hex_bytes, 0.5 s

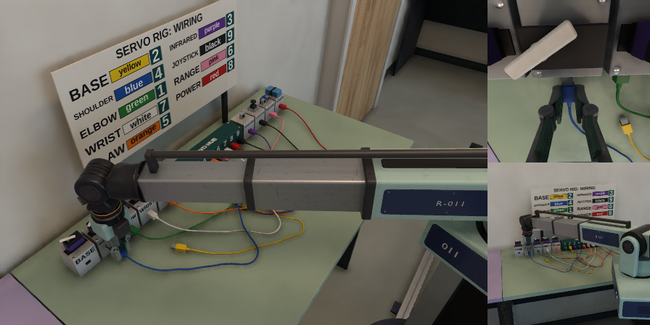R -292 769 569, 0 100 0, 58 0 81, 15. Base. Camera 1608, 0 65 76, 100 -1 0

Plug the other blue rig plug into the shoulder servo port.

8867F98068037FB810FFF800800800
